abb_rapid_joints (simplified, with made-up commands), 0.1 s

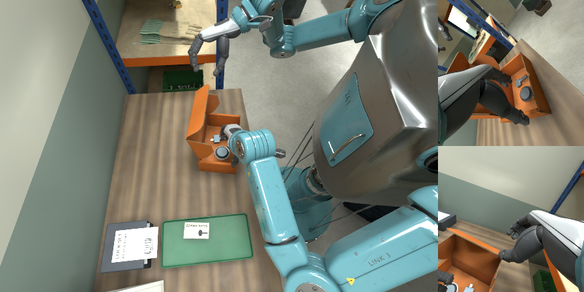R joints 53 23 -27 121 35 -92 53, 530 -93 287, 18 43 -89, 98 2 21, 40, tips 15 19 125, 22 75 125, 4 75 125. L joints 53 35 -57 118 55 -71 -5, 438 62 114, 14 5 -99, -34 94 0, 86, tips 15 4 125, 21 -98 126, 4 -97 126. Torso joints 306. Base. Camera 449 376 684, 4 -49 -87, -99 -12 2
T_ROB_R: MoveAbsJ [52.9,22.9,-27.5,121.5,34.5,-91.9,53.1], v10, fine, tool0;
T_ROB_R: g_MoveTo 40.4;
T_ROB_R: Set_thumb [15.2,19.5,124.5];
T_ROB_R: Set_index [21.5,74.9,124.9];
T_ROB_R: Set_middle [3.8,74.8,125.4];
T_ROB_L: MoveAbsJ [53.4,35.2,-57.2,118.0,54.7,-71.0,-5.4], v10, fine, tool0;
T_ROB_L: g_MoveTo 86.3;
T_ROB_L: Set_thumb [15.0,3.8,125.1];
T_ROB_L: Set_index [20.9,-98.4,125.9];
T_ROB_L: Set_middle [4.5,-96.6,125.7];
Set_torso [306.3];
Set_base [0.0,0.0,0.0];

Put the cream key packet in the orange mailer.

T_ROB_R: Set_thumb [15.6,18.7,124.0];
T_ROB_R: Set_index [21.5,75.5,125.1];
T_ROB_R: Set_middle [4.5,75.1,124.9];
T_ROB_L: MoveAbsJ [50.1,42.8,-53.7,124.1,52.7,-71.5,1.5], v400, fine, tool0;
T_ROB_L: g_MoveTo 96.0;
T_ROB_L: Set_thumb [15.2,8.3,124.3];
T_ROB_L: Set_index [21.6,-102.7,124.7];
T_ROB_L: Set_middle [4.5,-101.5,125.1];
Set_base [0.1,0.2,0.0];
